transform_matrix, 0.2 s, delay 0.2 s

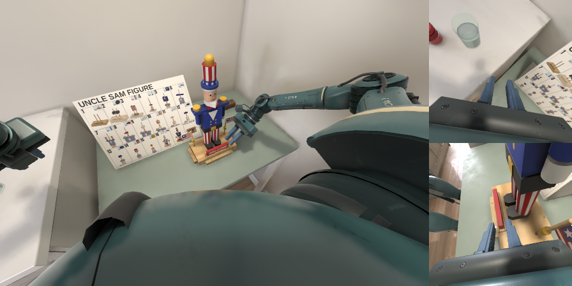R 423 -294 76, 2 71 -70, 100 -1 1, 23. L 467 265 283, 46 32 -83, 56 -83 -1, 25. Base. Head -29 52. Camera 96 -36 575, 54 -30 -78, -48 -88 0
right matrix: 0.003 1.000 0.017 0.423 0.699 -0.014 0.715 -0.294 0.715 0.009 -0.699 0.076; gripper: 0.023
left matrix: 0.687 0.560 0.463 0.467 0.457 -0.828 0.323 0.265 0.565 -0.010 -0.825 0.283; gripper: 0.025
base: 0.000 0.000 0.000
head: -0.500 0.901

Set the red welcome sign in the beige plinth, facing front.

right matrix: -0.003 1.000 0.011 0.411 0.739 -0.005 0.674 -0.337 0.674 0.010 -0.739 0.125
